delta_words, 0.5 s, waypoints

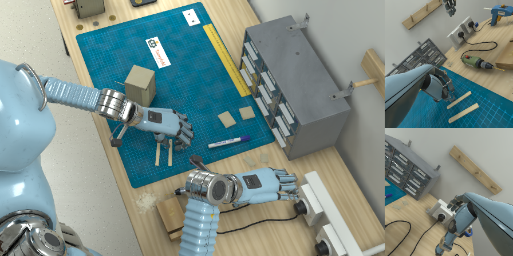R 204 1273 604, 0 100 0, 93 0 37, 108, tips 16 23 126, 25 155 127, 7 155 127, -11 156 122, -28 156 103. L -15 1439 835, -1 100 0, -100 -1 -3, 12, tips 16 -75 126, 25 -103 127, 6 -103 127, -11 -104 122, -28 -107 106. Camera 1484, 2 85 53, 100 -3 0

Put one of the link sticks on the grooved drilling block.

R right 0 L down 31 near 1 open 1t500500500i500500500m500500500r500500500l500500500
